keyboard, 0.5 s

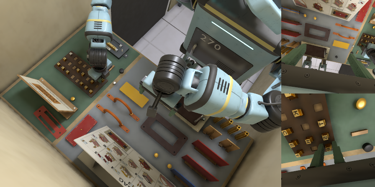R -102 1083 497, 0 100 -2, 64 1 77, 22. L 115 716 253, 0 100 0, -78 0 62, 110. Base. Camera 1115, 8 93 36, 100 -9 0

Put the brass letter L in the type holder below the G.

R> x20
